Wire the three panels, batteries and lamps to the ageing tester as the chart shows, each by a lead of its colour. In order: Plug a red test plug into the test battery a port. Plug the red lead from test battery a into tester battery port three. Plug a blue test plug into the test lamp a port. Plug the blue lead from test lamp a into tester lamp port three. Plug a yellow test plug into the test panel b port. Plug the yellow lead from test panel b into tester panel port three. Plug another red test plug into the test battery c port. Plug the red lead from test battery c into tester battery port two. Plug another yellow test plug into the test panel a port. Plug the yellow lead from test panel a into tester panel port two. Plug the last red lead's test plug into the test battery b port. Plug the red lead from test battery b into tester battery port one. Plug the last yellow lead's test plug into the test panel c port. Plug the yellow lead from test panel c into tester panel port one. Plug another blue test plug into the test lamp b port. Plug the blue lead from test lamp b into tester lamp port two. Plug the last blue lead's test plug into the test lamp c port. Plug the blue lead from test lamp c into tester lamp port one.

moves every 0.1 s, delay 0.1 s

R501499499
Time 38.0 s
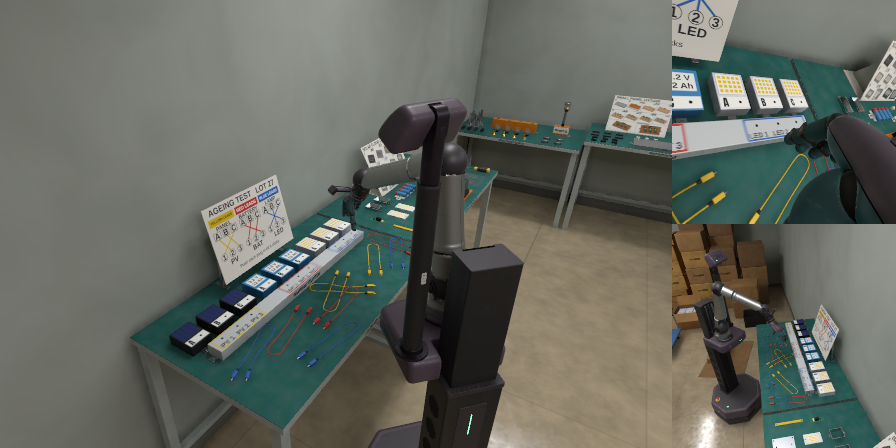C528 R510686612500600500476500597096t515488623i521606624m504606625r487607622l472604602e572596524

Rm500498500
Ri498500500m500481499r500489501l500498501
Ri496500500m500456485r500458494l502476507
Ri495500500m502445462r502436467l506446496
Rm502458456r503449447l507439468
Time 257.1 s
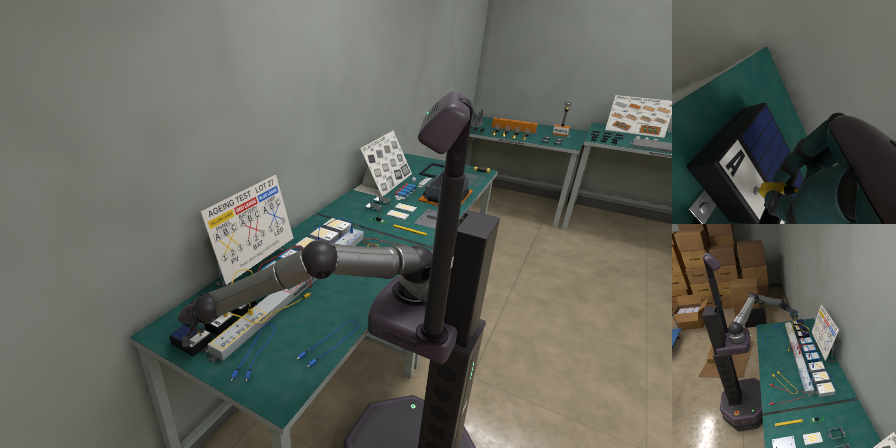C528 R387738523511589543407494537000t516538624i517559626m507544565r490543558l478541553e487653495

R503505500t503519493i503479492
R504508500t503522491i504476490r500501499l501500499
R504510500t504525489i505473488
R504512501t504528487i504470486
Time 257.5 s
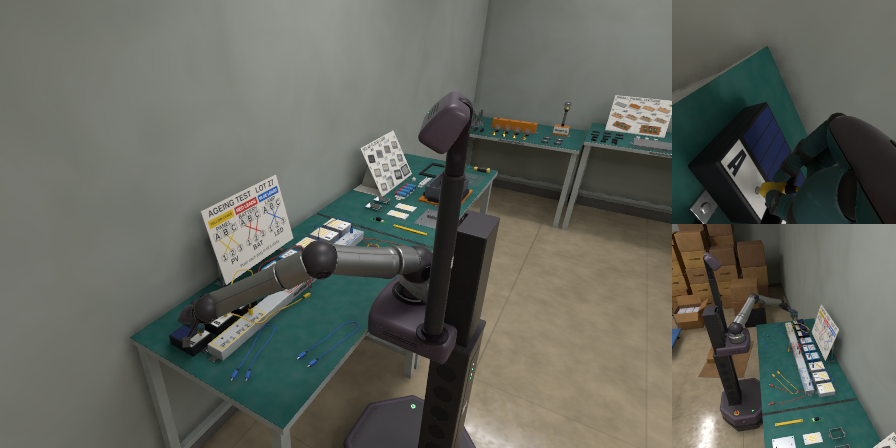C528 R387739523511589543407494537000t516538624i517559626m507545563r490543556l478542551e487653495

R505513501t505530485i504467483
R505513502
R505513502t507529485i506468483
R505510502i507468484
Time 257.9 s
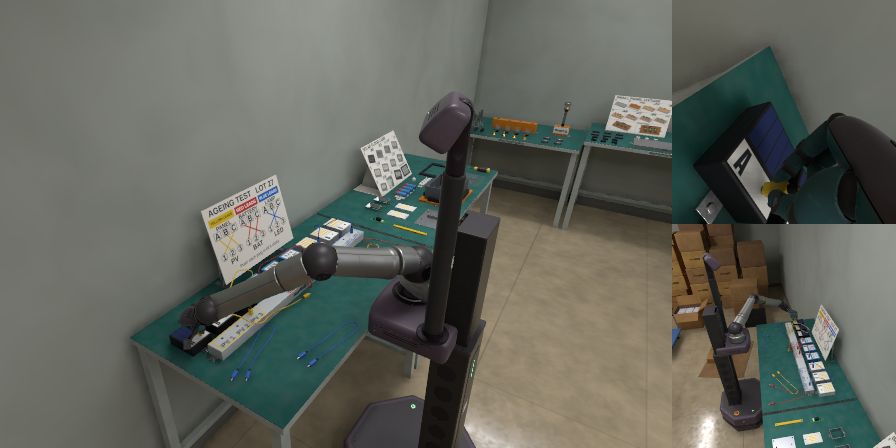C528 R387741523511589544407493537000t515539624i516559626m507545563r490543556l478542551e487654494

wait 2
R504509502
Rt505528486i507467483
hold
R504505501
R502499500
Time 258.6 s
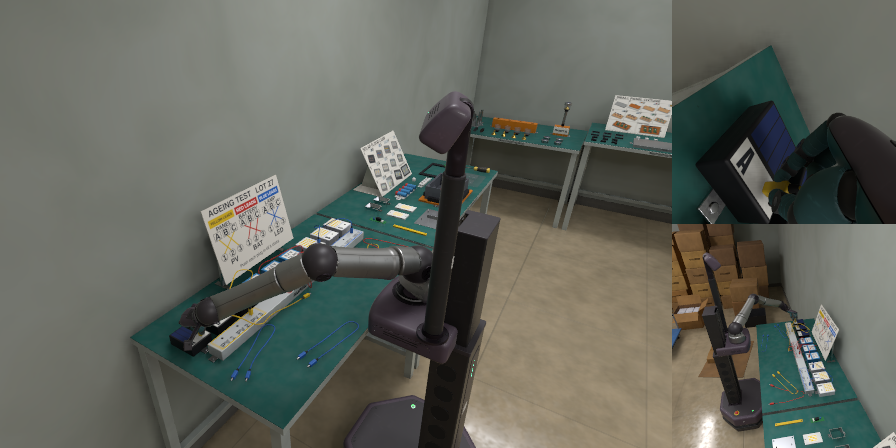C528 R387741523510589544407493537000t514540623i515560626m507545563r490543556l478542551e487655494

R501495500
R501494500
Rt502515494i503482493
R502496500t499501500i500501500
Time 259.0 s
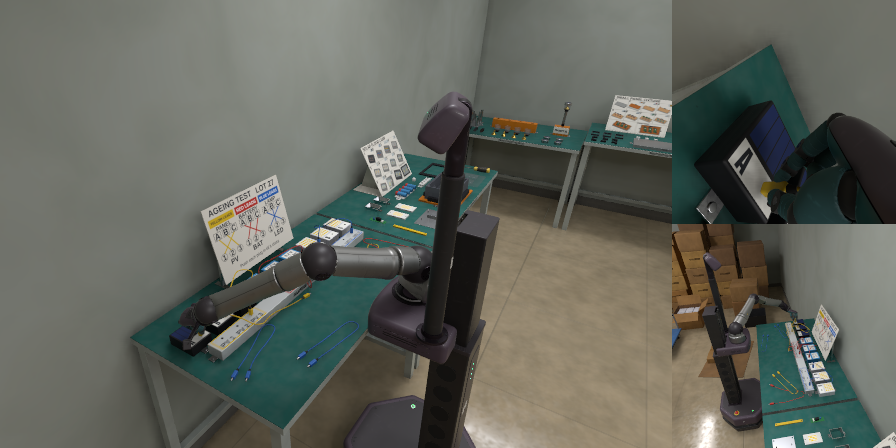C528 R387741523512589543407494537000t515539623i516560626m507545563r490543556l478542551e487654495

Rt499498500i500502500
Rt499497500i499504500
R501498500t500491499i500506499m500500502r500499502l500499501
Rt500491500i499506499m500498506r500496504l500498505
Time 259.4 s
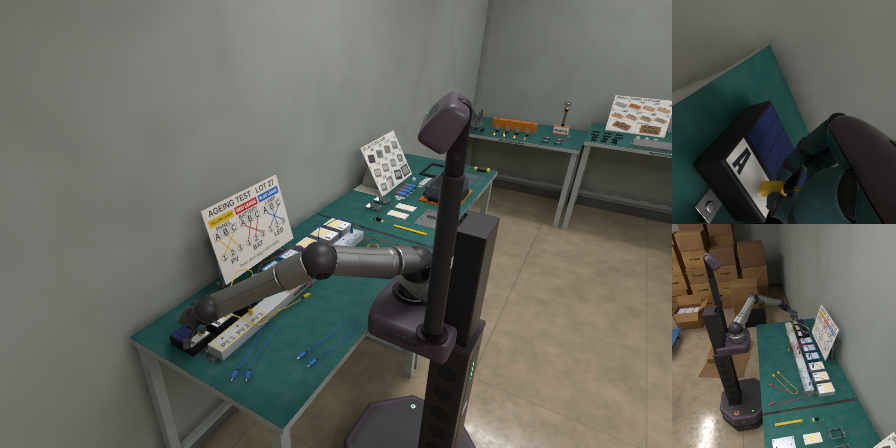C528 R387740523511589543407494537003t514536624i515564626m507545563r490543556l478542551e487654495

R500498498i500502500m500499504r500499505l501498505
R499494495m499499507r500499503l501498504
R496488489t501499501i500498500r500501504l500500504
R493480483m500500505
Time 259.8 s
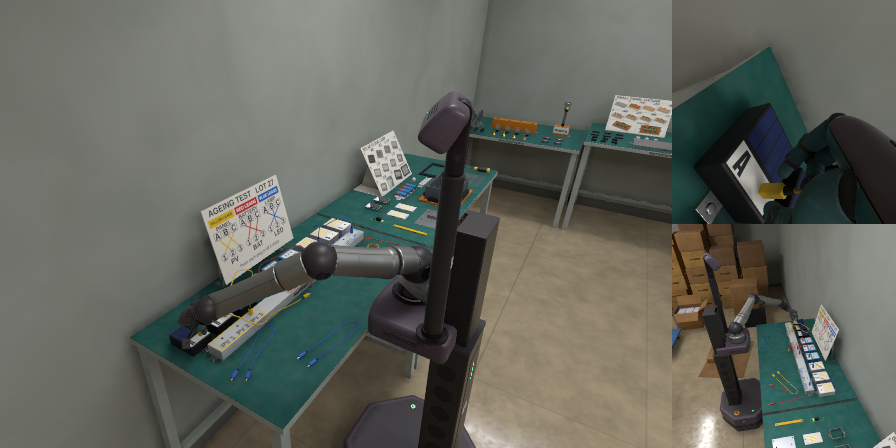C528 R387739522512589543407494537012t514528624i515567626m506544570r490541561l479539556e487654495

R492469481r499501503l500500503
R493457483m500500502r500500502
R498451490500497500500
R505452499499491500500r500499501
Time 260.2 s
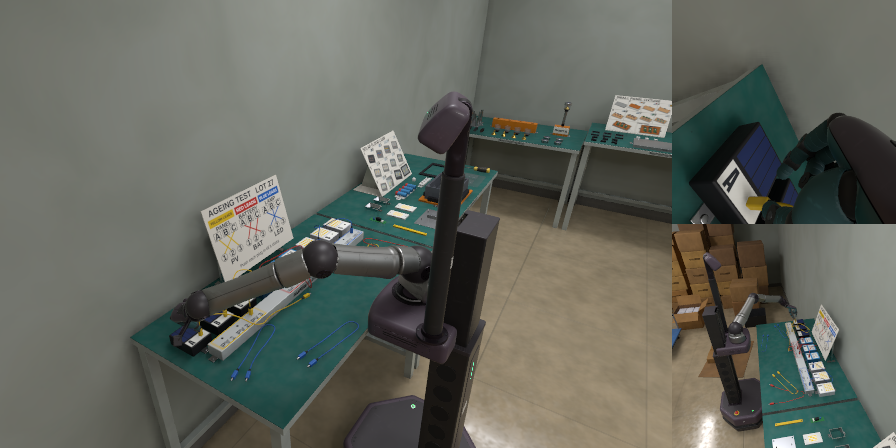C528 R384729516511589543407494537012t515528625i515566625m506543573r490541565l479539559e488653495

R515463510498481500500m500500501r500499501
R526477520497471500500
R537490528496462500500
R547497534494457499500
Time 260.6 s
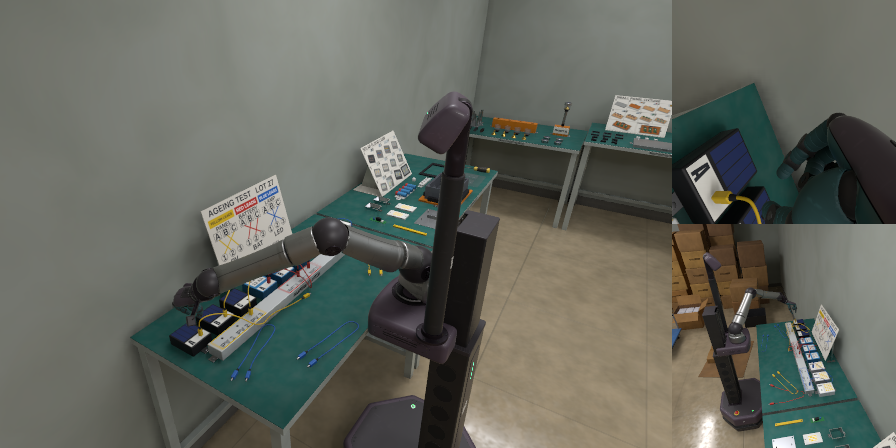C528 R388718519502590543401495515012t515528625i515566625m506543574r490540566l479539559e494637498

R549499535494457499500
R543499530495463499500
R534498523497470500500e520471584
R528498519497475500500e518484583
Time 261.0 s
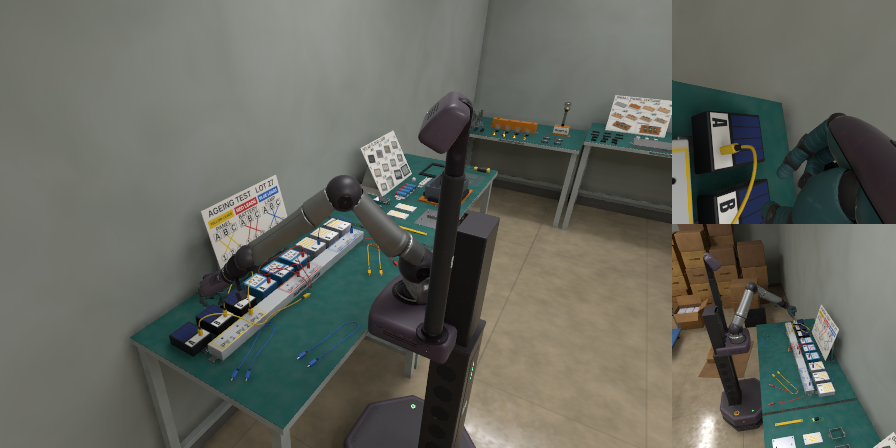C528 R401718531486593535404497471012t515528625i515566625m506543574r490540566l479539559e503617521

R526498519497477499500e519493587
R526498521497477499500
R526497522497477498500
R526497522497477498500e528519592
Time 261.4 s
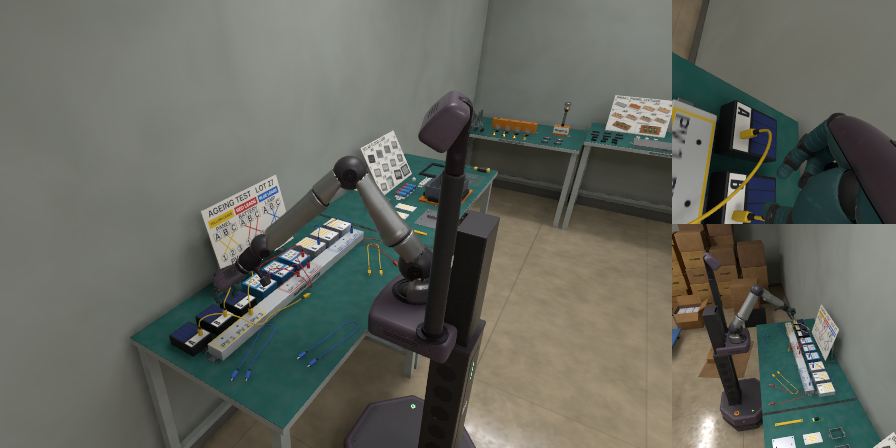C528 R409719537478593528416497446012t515528625i515566625m506543574r490540566l479539559e508613548

R527497524497476498500e531527589
R533497528497470498500e538540593
R540497534497464497500e545555597
R546496540497458496500e548564590
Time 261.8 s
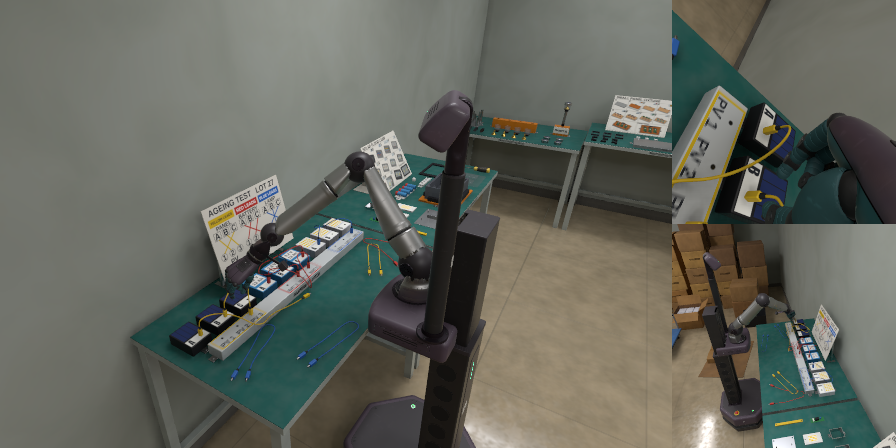C528 R417718543475594521431498427012t515528625i515566625m506543574r490540566l479539559e516620577

R549495544497455496500
R551496545497453495500
R552497544497453495500
R552499543498452494500
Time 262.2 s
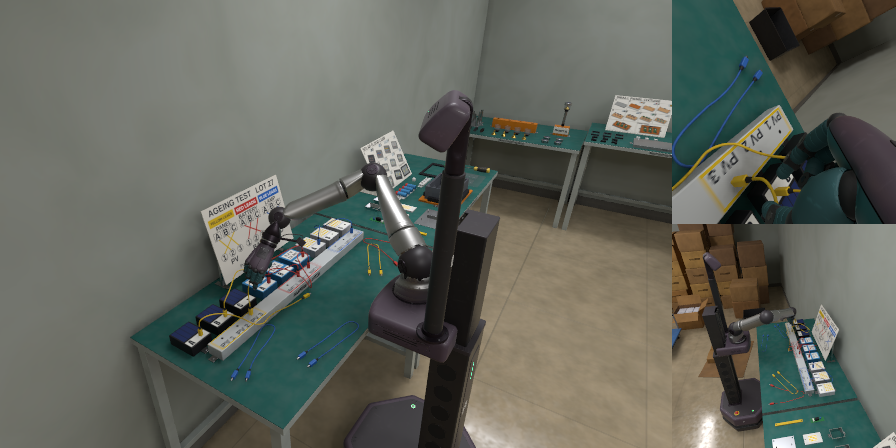C528 R431718556472596507473499404012t515528625i515566625m506543574r490540566l479539559e530639603

R552500542500452494500
R552504541501452494500
R550510539502453494500
R544523533502455494500
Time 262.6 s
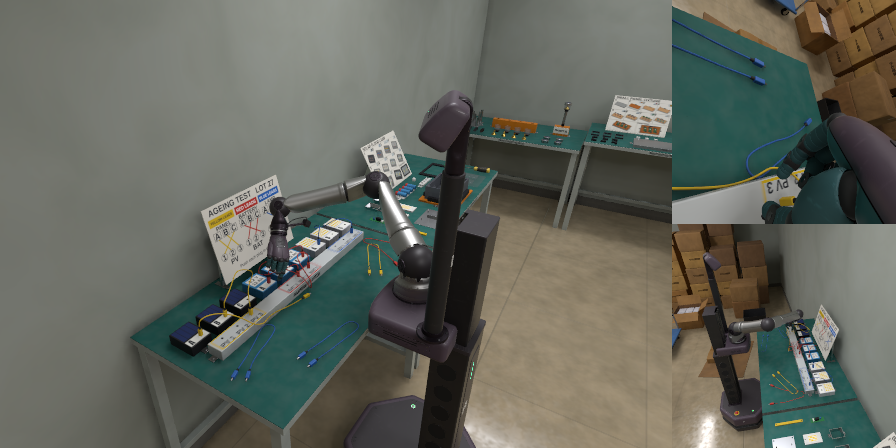C528 R449718572478597492533500406012t515528625i515566625m506543574r490540566l479539559e533649610

R535535527502459494500
R524545518502470495500
R515548510502481497500
R508541505501491498500e490525504
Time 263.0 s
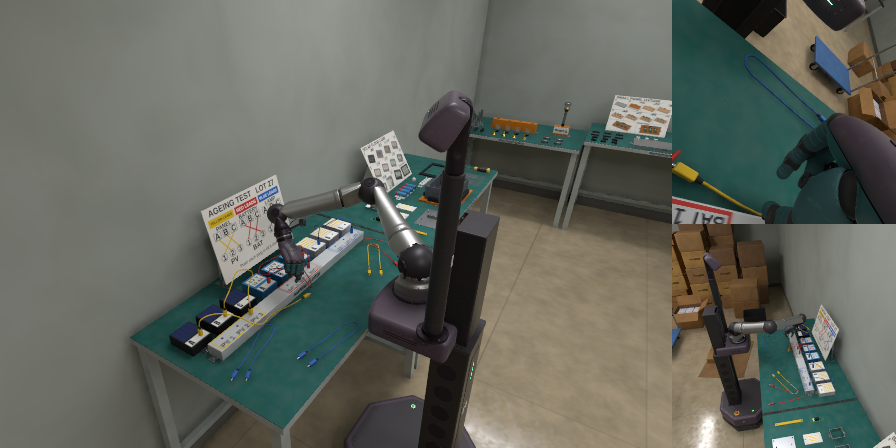C528 R459729581487598487569500428012t515528625i515566625m506543574r490540566l479539559e530655611

R504530501
R502518501
hold
hold
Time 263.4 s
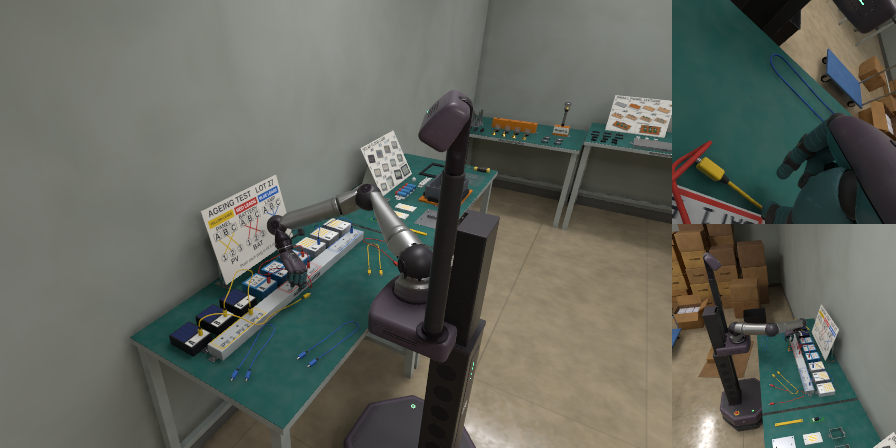C528 R461739581488598487573500432012t515528625i515566625m506543574r490540566l479539559e527662612

hold
hold
R501491499
R501481499
R501464500500501500500
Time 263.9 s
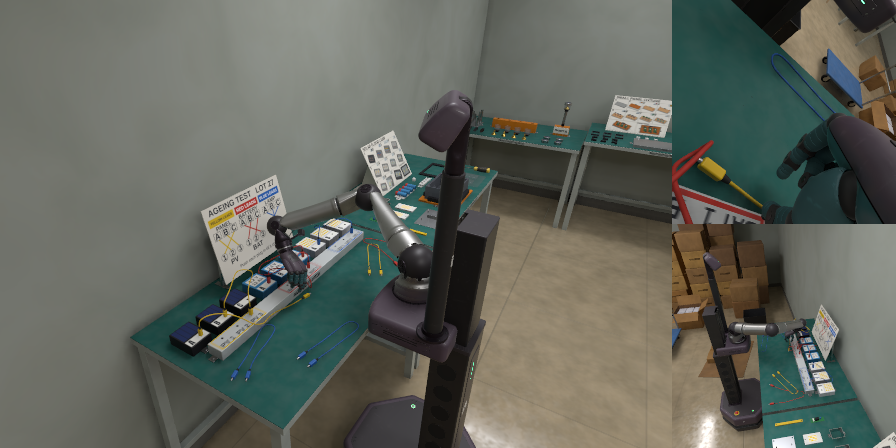C528 R461738581489598487573500432012t515528625i515566625m506543574r490540566l479539559e527662612

R502452500500505501500
R502448501499516502500
R504454503498527503500
R505469505497538504500
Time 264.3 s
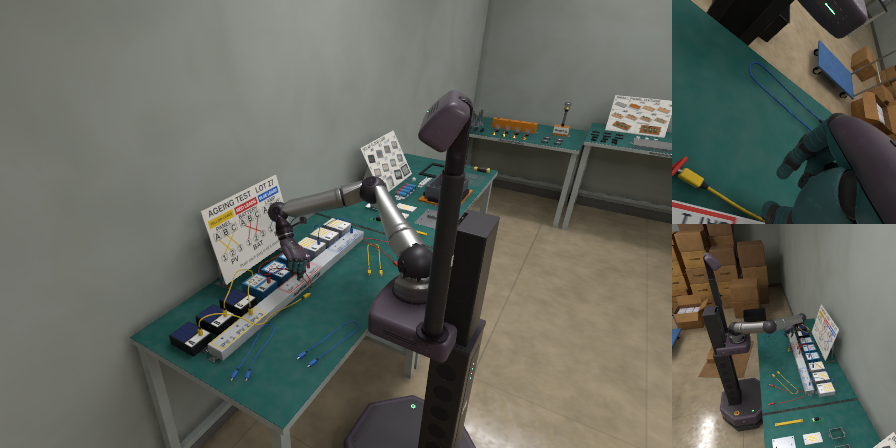C528 R461724582486598488566500425012t515528625i515566625m506543574r490540566l479539559e531654611

R506483507497545505500e556485505
R507493507498549506500e561486502
R507498507499550507500
R506505507500550507500
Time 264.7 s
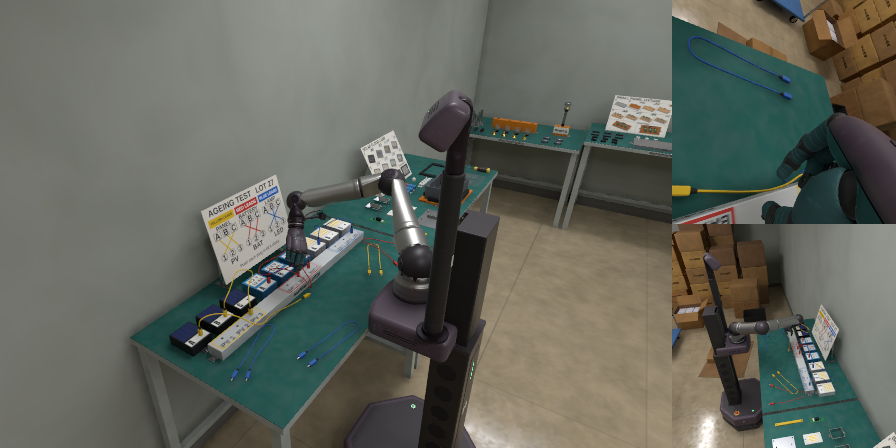C528 R462718584476597495522501402012t515528625i515566625m506543574r490540566l479539559e547648613

R505513507500550507500
R505527506501547507500
R504539504502543507500
R503547502502531505500
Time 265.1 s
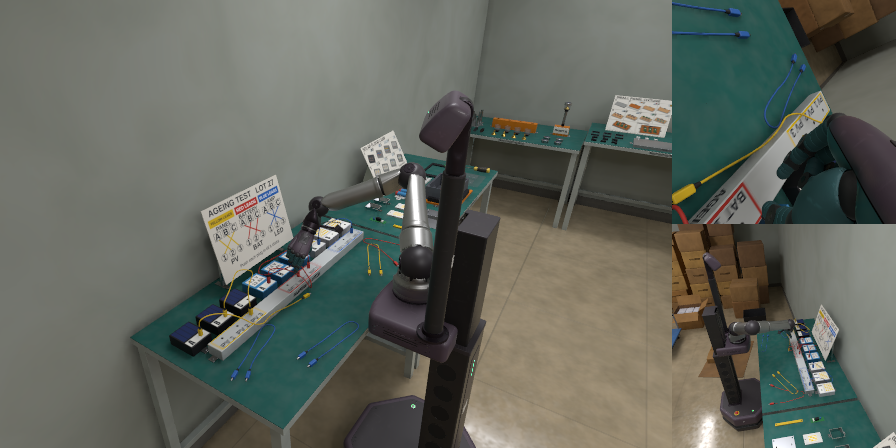C528 R463723587471595511467501405012t515528625i515566625m506543574r490540566l479539559e564641611

R502548500501519503500
R501540499
R501529499
R501516498
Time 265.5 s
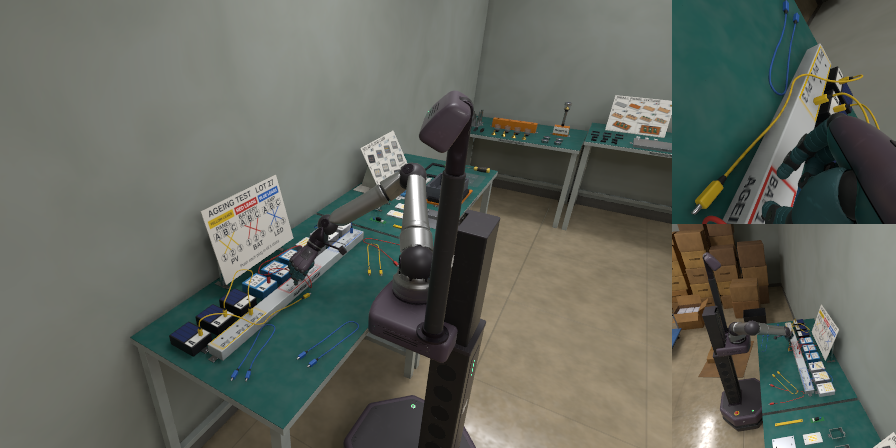C528 R463736588471594518447500415012t515528625i515566625m506543574r490540566l479539559e565641611

hold
R501502499
hold
hold
hold
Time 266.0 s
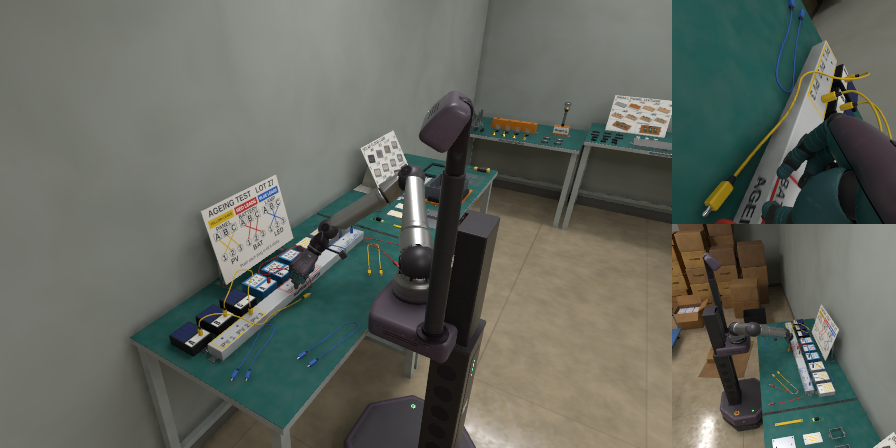C528 R463741588471594518447500415012t515528625i515566625m506543574r490540566l479539559e564644612

hold
hold
R500499499
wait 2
R500509499t500505500i501495500
R500519499
R500526499i501495500
R500527500t500507498i500493498m500500499
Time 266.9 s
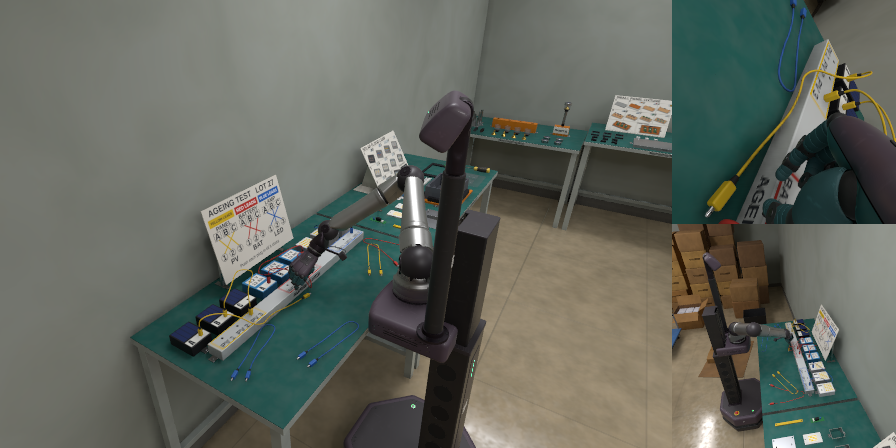C528 R463742588471594518447500415008t515530625i515564626m506543574r490540566l479539559e563645613

R501523499t500501500i500499500m500501500
R501518500m499500500
R501512499m500500501
R501507499
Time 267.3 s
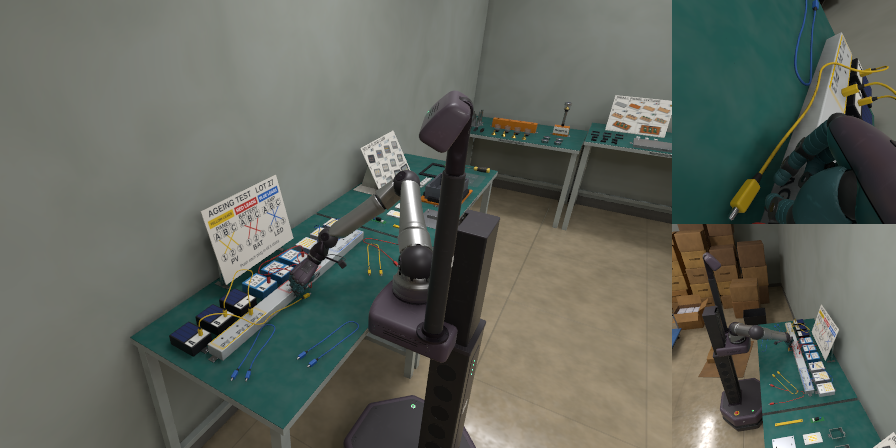C528 R463751588471594518447500415002t515534624i516560625m506544574r490540566l479539559e561650615

R501503498
R503501497
R507500495
R510500493
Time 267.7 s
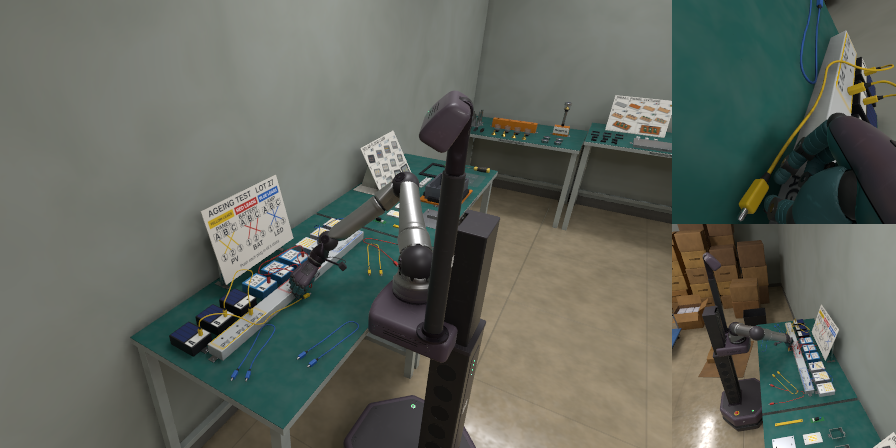C528 R463753588471594518447500415003t515533625i516560625m506543575r490540566l479539559e560651616

R513500491i499500500
R515500489
R516500489
R516500488
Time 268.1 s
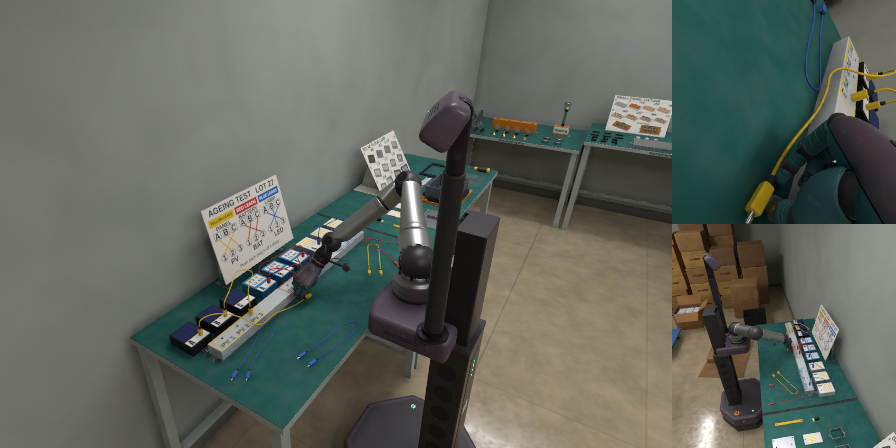C528 R467753585471594518447500415003t515534625i515561626m506543575r490540566l479539559e562650615

R515500488
R513500489
R510500491
R507499494i500499500
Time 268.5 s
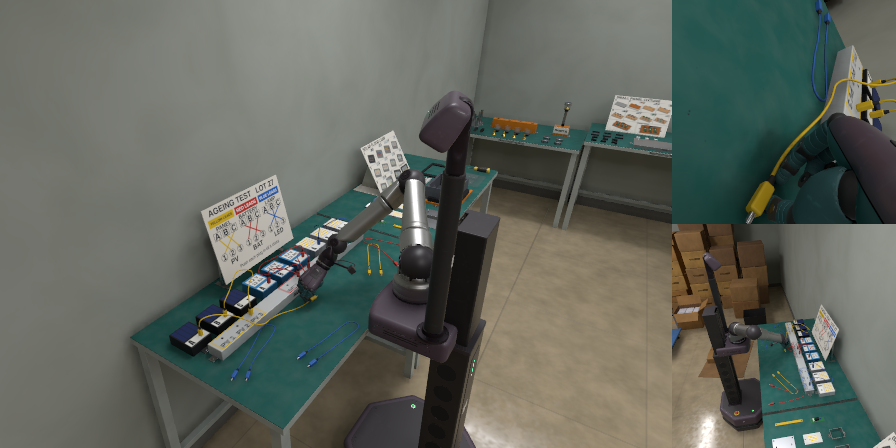C528 R472753582471594518447500415003t515533625i515561626m506543575r490540566l479539559e565648614

R504495496
R502489498t500494500i499505500
R501481499i499506500
R501475499
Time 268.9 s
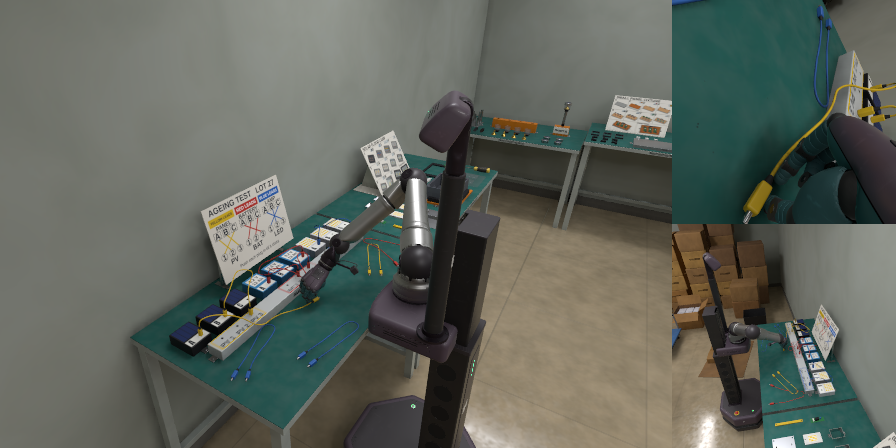C528 R474753581471594518447500415003t515533625i516560626m506543575r490540566l479539559e567647613

R501469499i500502500
R500467499
R500475499
R500486499
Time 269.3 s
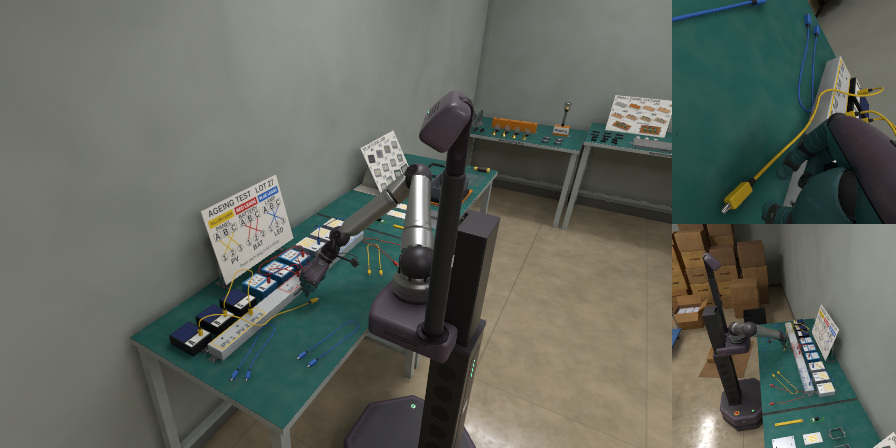C528 R474743581471594518447500415012t515528624i515565626m506544575r490540566l479539559e570641610

hold
hold
hold
R501491500
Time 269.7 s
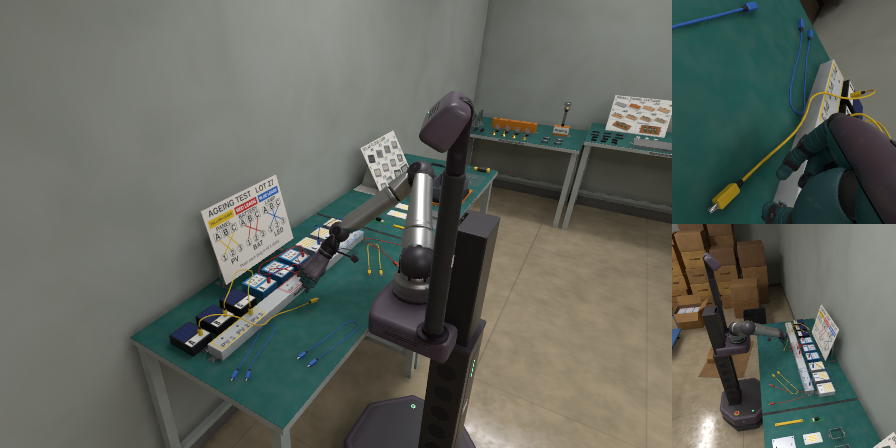C528 R474740581471594518447500415012t515528624i515565626m506544575r490540566l479539559e571639609

R501481500
R500464500500499500500
R500452499499497498500
R497449499496489492500
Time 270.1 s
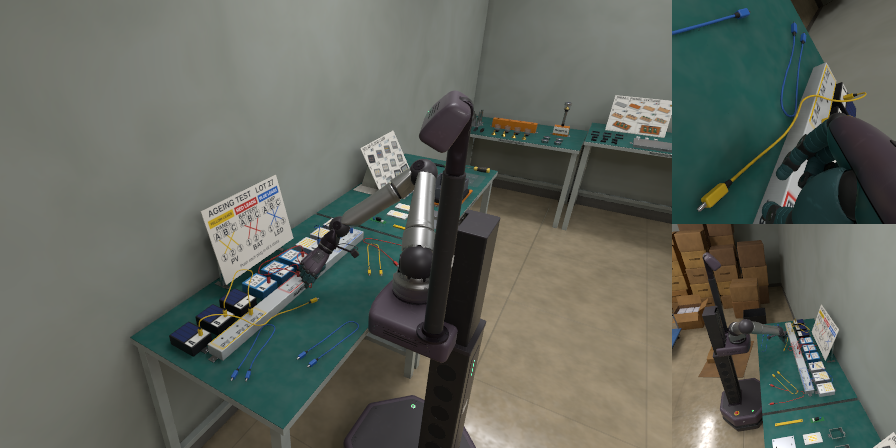C528 R474732581471594518448500415012t515528624i515565626m506544575r490540566l479539559e573637607

R495454499492481485500
R491468499490473479500
R488481498490469475500
R486492497492467472500
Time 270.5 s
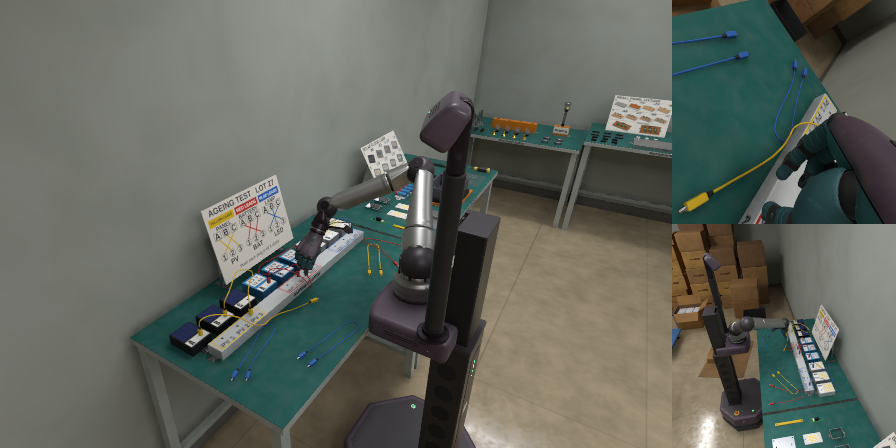C528 R472719580485599506467501406012t515528625i515565626m506544575r490540566l479539559e570634606

R486497495494466470500
R486500494497465469500
R486503493500465468500
R486512492504465469500
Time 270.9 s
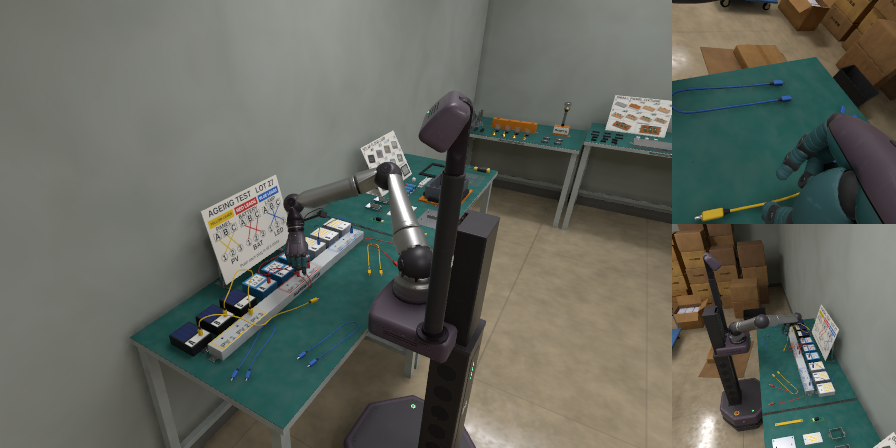C528 R469718579516599501505500400012t515528625i515565626m506544575r490540566l479539559e543640608

R486522491507466469500
R488537491509467472500
R491548492510471475500
R495554494508478482500e442535470
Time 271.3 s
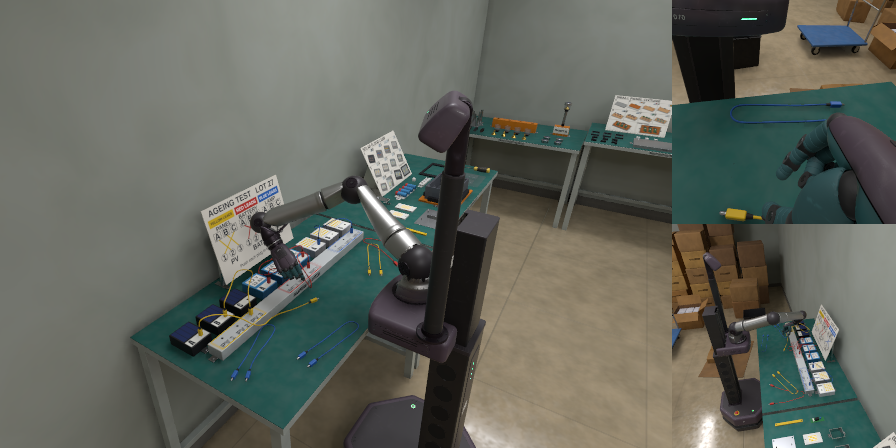C528 R465725577543588520542501409012t515528625i515565626m506544575r490540566l479539559e514649600

R498553497506486489500
R500542499
R501530500
R501516500
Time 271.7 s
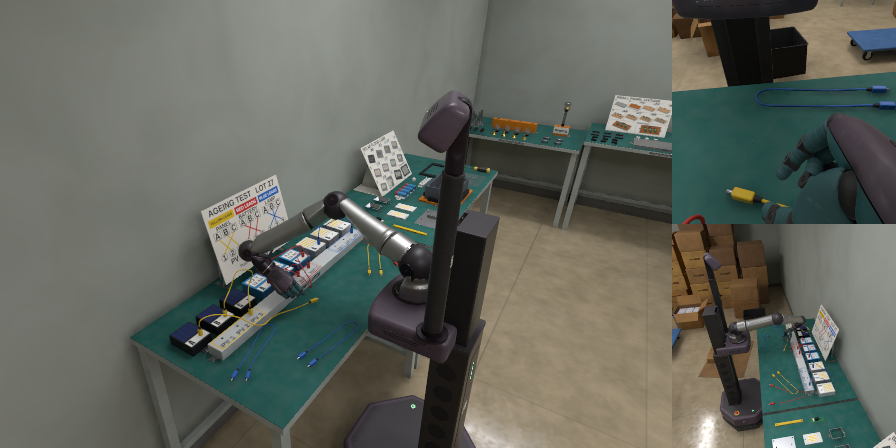C528 R465741576550580534556500417012t515528625i515565626m506544575r490540566l479539559e499660592

hold
hold
hold
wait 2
R509506502
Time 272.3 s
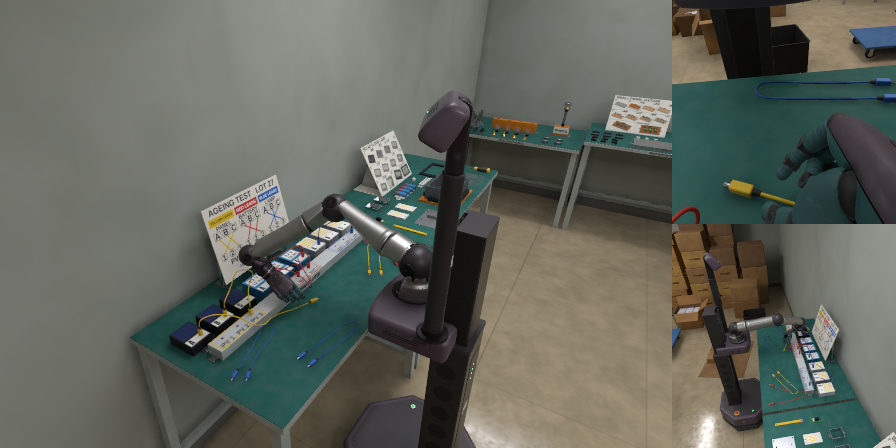C528 R465744576550580534556501417012t515528625i515565626m506544575r490540566l479539559e497662591

R517513505500499500500
R524518507500498500500
R525519507
R521518507
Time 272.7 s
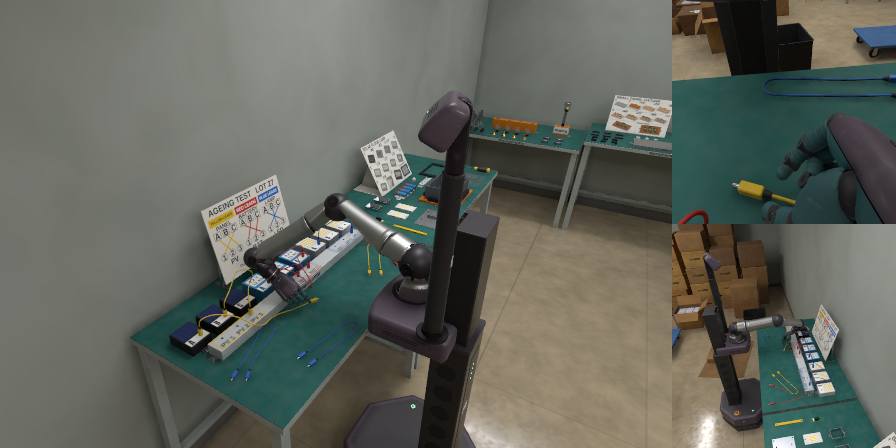C528 R469748578549580535557501418012t515528625i515565626m506544575r490540566l479539559e499663593

R515517506
R509514504
R506511502t500506500i500495500
R504507501
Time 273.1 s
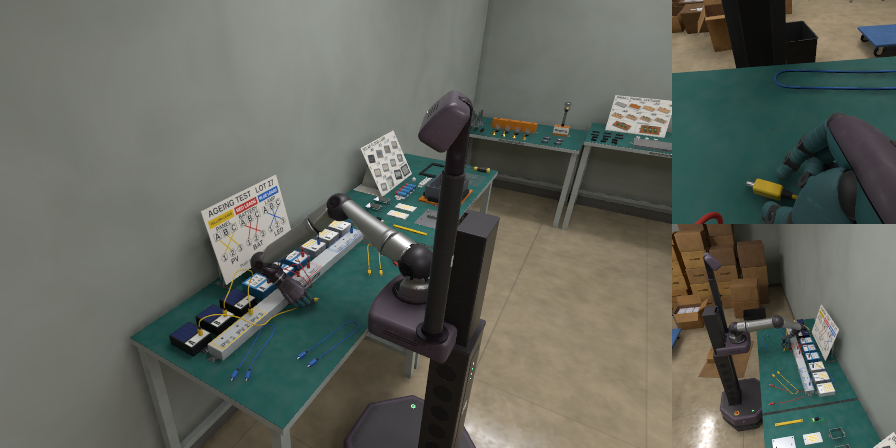C528 R474753580549580535557501418012t515528625i515565626m506544575r490540566l479539559e501664596

R502506501i500494500
Rt499506500i501493500
Rt499505500i501493500
R502506502t499506499i501492499
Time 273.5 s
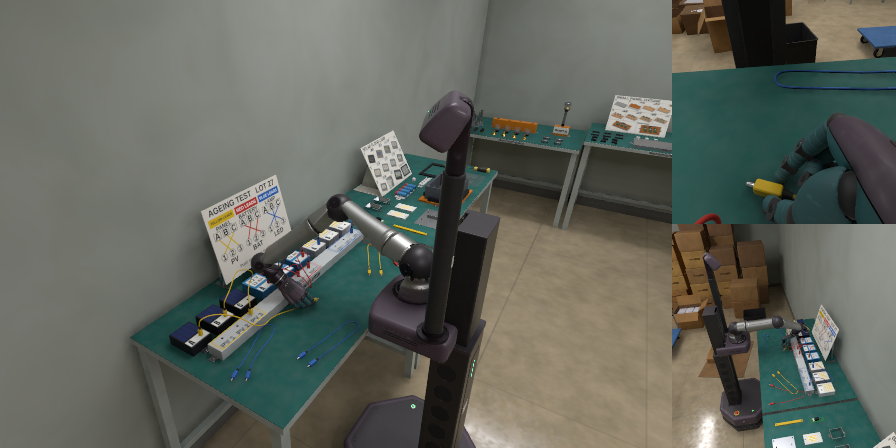C528 R474753580549580534557500418004t516534625i516561627m506544575r490540566l479539559e501665596

Rt498506499i500490498
Rt498504499i500491498m500500499
R502505503t499510497i501486496m500500498r500500499l500501499
R502502503t501515494i503481492m500500497r500500497l501500497
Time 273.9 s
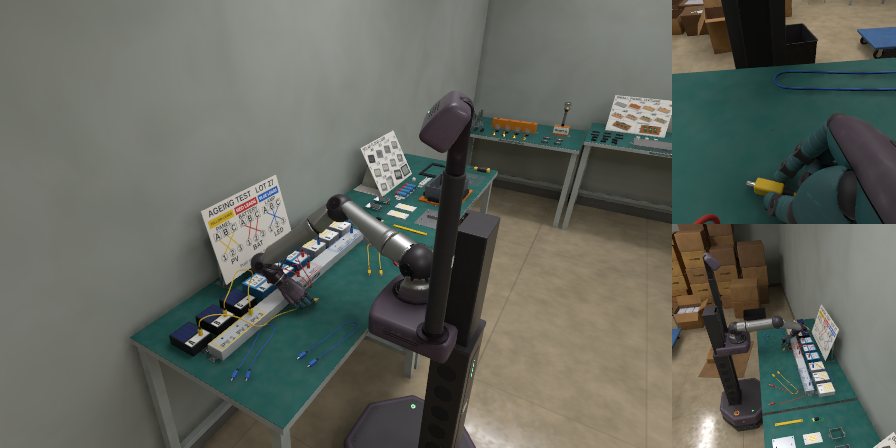C528 R474753579550580534557499418001t516536625i516560627m506544574r490540566l479539559e501665595

R502498503t501517494i503479492m500500497
R502491503i503478492m500500497r500500497l501501497
R502484501t501517494i503480493m500500497r500500497l501500497
R502477500t501515495i503483494m500500497l500500498
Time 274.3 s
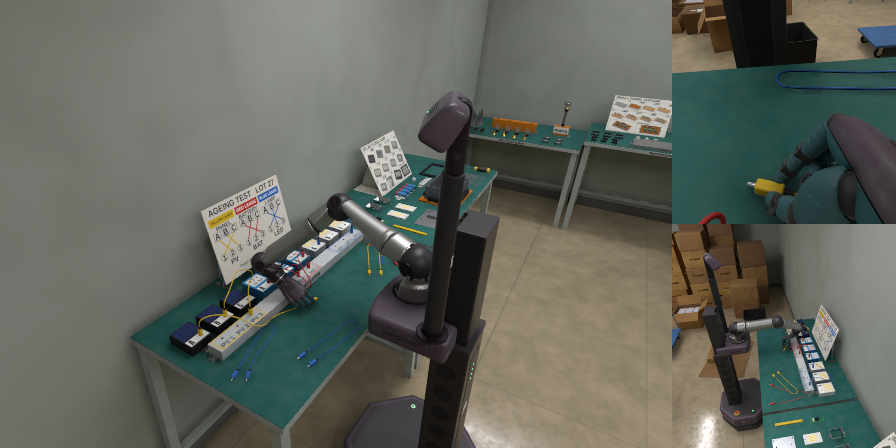C528 R474752580549580535557500418000t516537625i516558627m506544571r490540562l479540556e502664596

R501475500t500510497i502488496m500500497r500500497l500500498
R501481500t500509498i501490497m500500497l500500498
Rt501510497m500500497r500501498l500501498
Rm500500497
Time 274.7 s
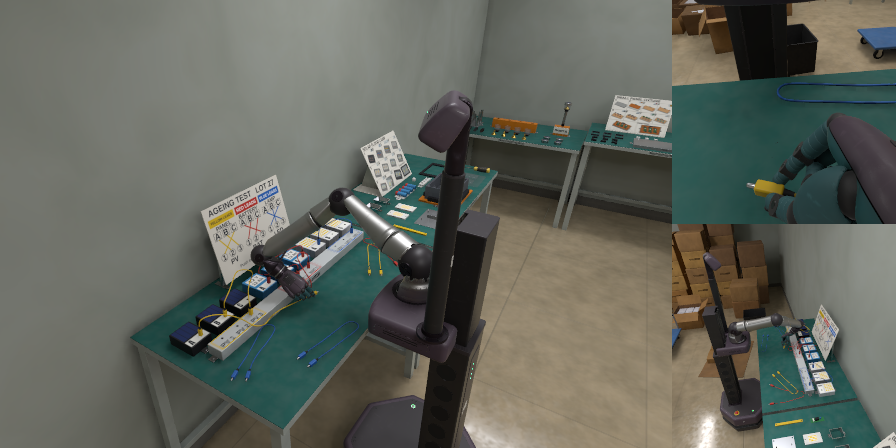C528 R474745580549580535557501418000t515536625i516558627m507544567r490540559l479540553e503659596

Rm500501498l500501499
Rr499501499l500501499
hold
R500495500499500500500
R499487499499501501500
R494472496497505504500e512487504
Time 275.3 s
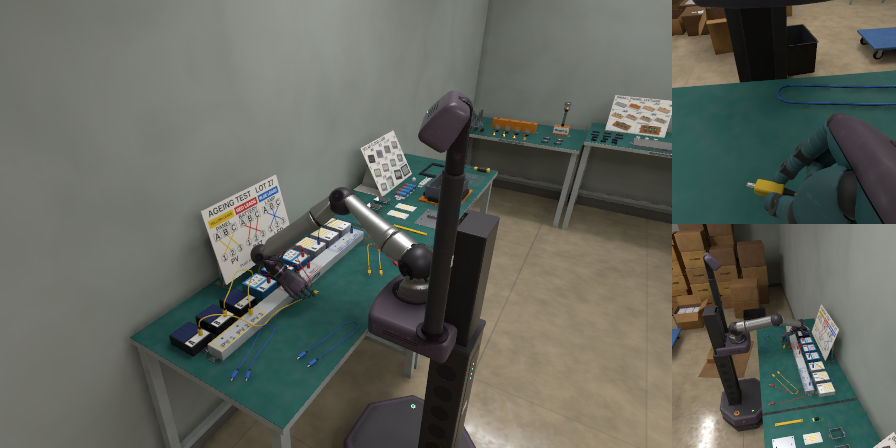C528 R474745580549580535557500418000t515536625i516558627m507545564r490542557l478541552e503658596

R488456492495511510500
R477446486493517515500
R466443479492522520500
R457451473491525522500t501512496i502488496r500501499
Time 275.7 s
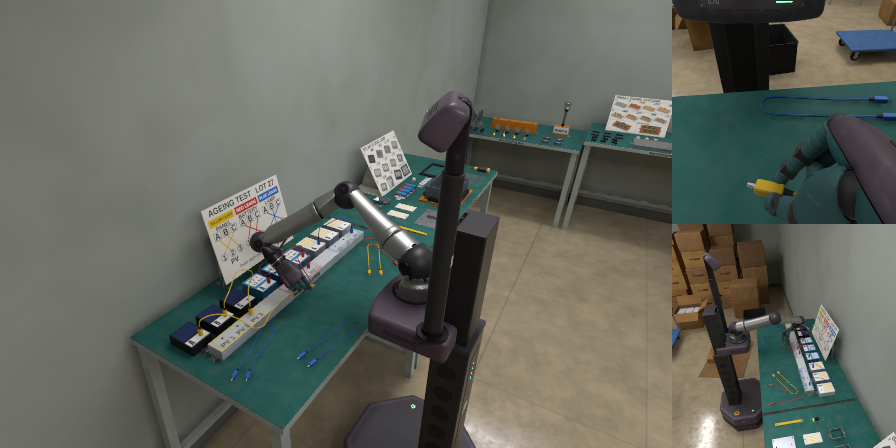C528 R470733577545585526549501413000t515536625i516558627m507545564r490542557l478541552e509652597

R453466470492526524500t501513495i502486495m500500499
R451481468494526525500t502515495i503485495
R450491466496526526500t502517494i503483494r500501499l500501499
R449496465498527526500t502518494i503482494m500500499
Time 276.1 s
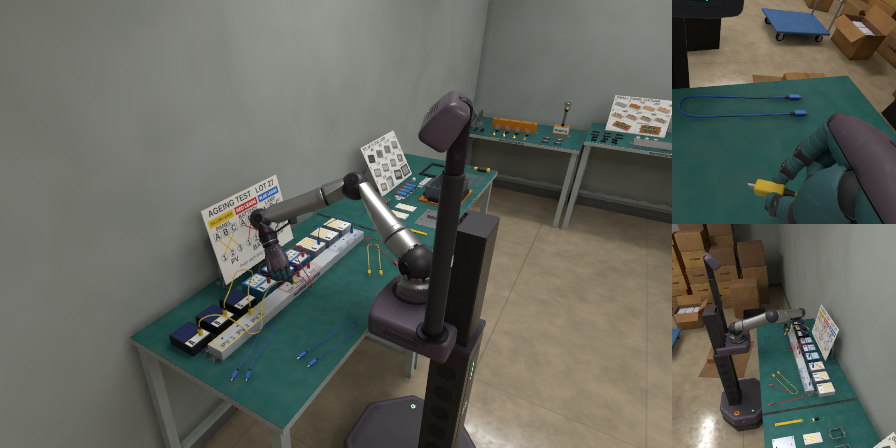C528 R457722568529595509526501404000t515536625i516558626m507545564r490542557l478541552e515644598

R449498464499527526500t502519493i502481493e512492503
R449499463501526526500i503481493e509490499
R449499463504526526500t502518494e505486494
R450500462506526526500e498480486
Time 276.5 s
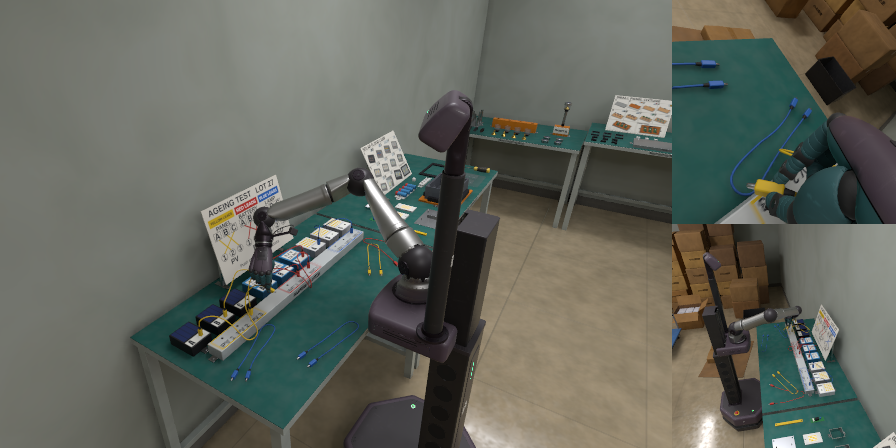C528 R440720556503600501496501400000t515537625i516558627m507545563r490543556l478542551e519641599

R451501462508526526500
R455505465509525525500
R463511470510524523500
R474519477508519518500
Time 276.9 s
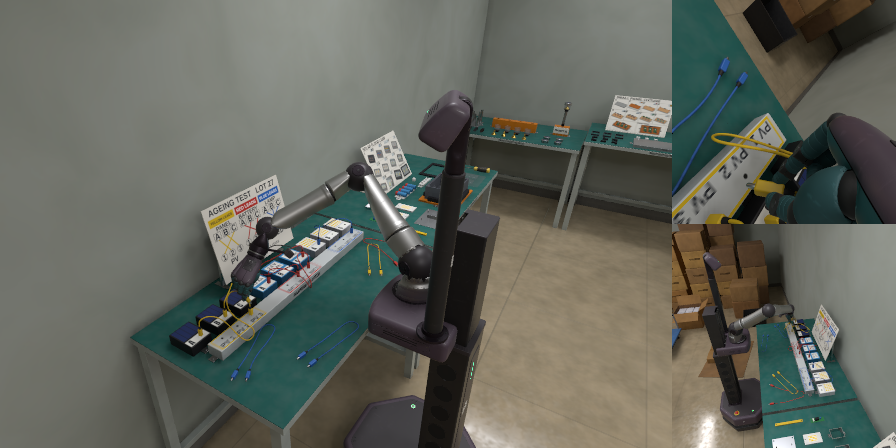C528 R421721542473596512464501407000t515537625i516558627m507545563r490543556l478542551e516633592

R485529486506512513500
R493532494503506508500
R498529498502503504500
R501520500t503516494i503484494
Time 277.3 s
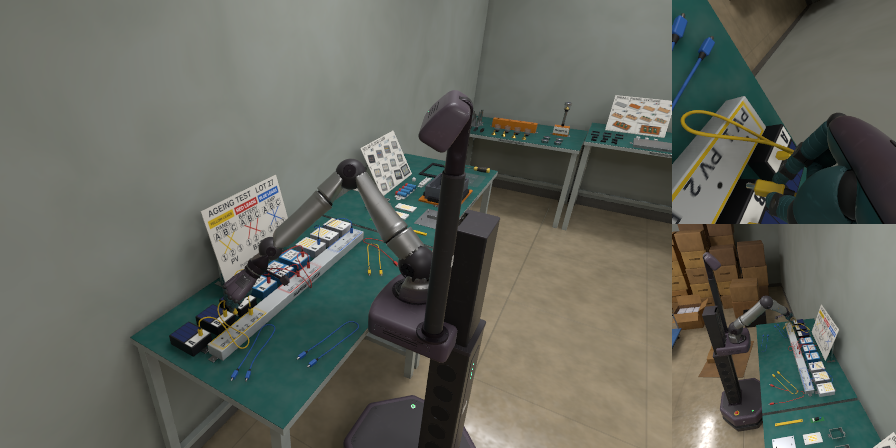C528 R414727536462589523449500414000t515537625i516558627m507545563r490543556l478542551e509626578

Rt503511496i502489496
R502504500t502509497i501490497
Rt502510497m500500501l501499501
Ri501490497r500500501
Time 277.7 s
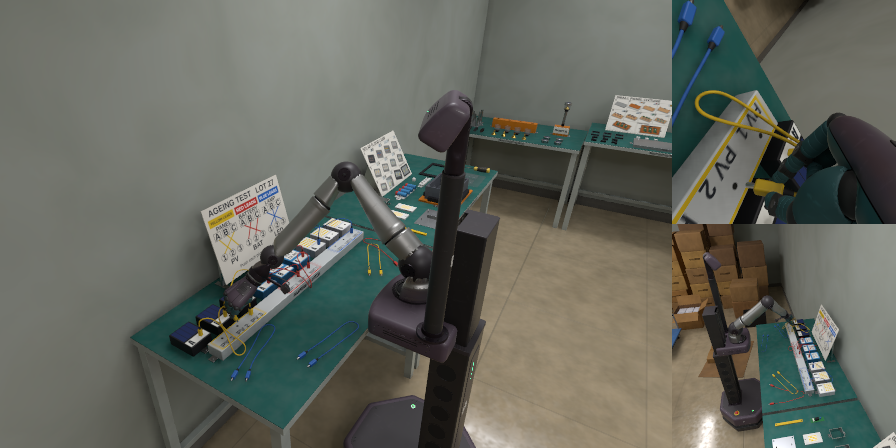C528 R413734536460588525447500415000t516536625i516558627m507545563r490543556l478542551e506628576

hold
R501500500
R501504501
R501509502
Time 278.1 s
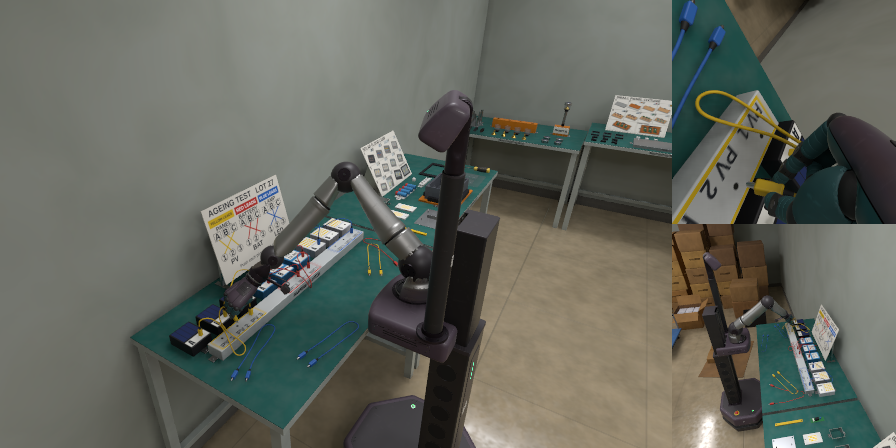C528 R413734536460588525447500415000t516536625i516558627m507545564r490543557l479541552e506628576

R500511502
R498510502t501510497i501491497m500499501r500499501l500500501
R497508501
R497506501
